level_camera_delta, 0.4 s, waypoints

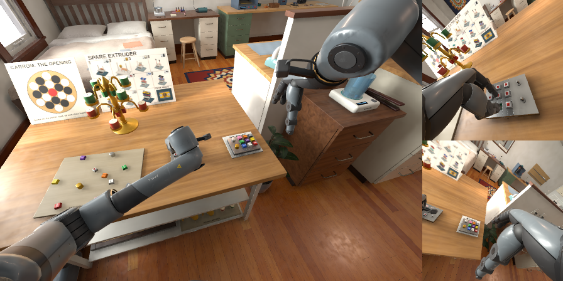R 183 263 351, 0 100 0, 7 0 100, 96, tips 17 -13 122, 29 106 123, 6 107 125, -18 107 121. L -127 561 465, 0 100 4, 54 3 -84, 5, tips 17 -31 124, 25 -61 125, 6 -44 75, -13 -40 67. Camera 1405, 0 72 69, 100 0 0

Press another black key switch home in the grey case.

R500500500 L500515499500499500501t500501500i500498500m500500500r500500499
